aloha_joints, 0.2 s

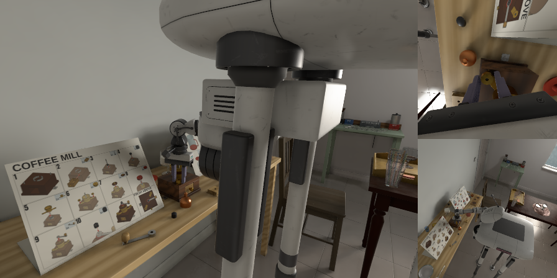R joints 90 96 -95 120 -87 83 -82, 606 -209 92, 0 1 -100, 93 37 1, 31. Torso joints 643. Base. Camera -17 412 490, 59 -77 -24, -79 -61 3
[1.566, 1.671, -1.650, 2.091, -1.513, 1.443, -1.435, 0.29, 0.643, 0.000, 0.000, 0.000]

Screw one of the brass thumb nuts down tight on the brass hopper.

[1.566, 1.672, -1.651, 2.095, -1.517, 1.441, -1.433, 0.28, 0.643, 0.000, 0.000, 0.000]
